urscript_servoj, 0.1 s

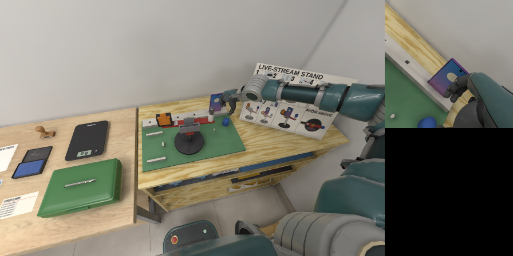R joints 98 67 -118 101 65 -37 39, 574 -298 125, 0 0 -100, 99 15 0, 47, tips 15 16 124, 24 78 125, 7 78 125, -10 40 66, -21 39 60. Torso joints 802. Base. Head -13 53. Camera 126 -23 635, 58 -13 -80, -22 -97 0
servoj([1.7163, 1.1733, -2.0591, 1.7609, 1.1394, -0.6516, 0.6832])
rq_move(129)
set_thumb([0.015, 0.016, 0.124])
set_index([0.024, 0.078, 0.125])
set_middle([0.007, 0.078, 0.125])
set_ring([-0.010, 0.040, 0.066])
set_little([-0.021, 0.039, 0.060])
set_torso([0.802])
set_base([0.000, 0.000, 0.0000])
set_head([-0.2261, 0.9262])

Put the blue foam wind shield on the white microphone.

servoj([1.6599, 1.1810, -2.0823, 1.7375, 1.0919, -0.5746, 0.6928])
set_index([0.023, 0.078, 0.125])
set_head([-0.2250, 0.9262])
